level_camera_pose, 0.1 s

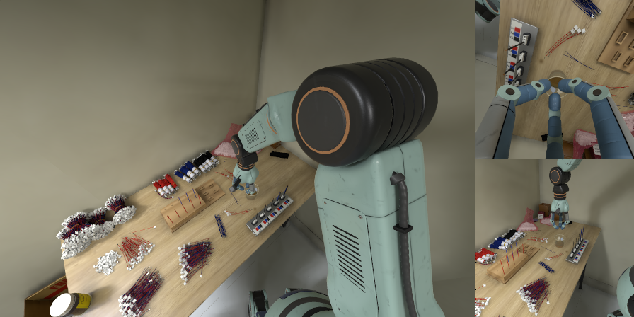R 34 616 373, 3 100 -2, -49 3 87, 14, tips 0 -15 147, 12 7 146, -13 7 147. Base. Camera 796, 0 76 66, 100 0 0
R508654343503600498451503587014t500500500i500500500m500500500 B500500500

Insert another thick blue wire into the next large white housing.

R493654343502600498480502598013t500499500
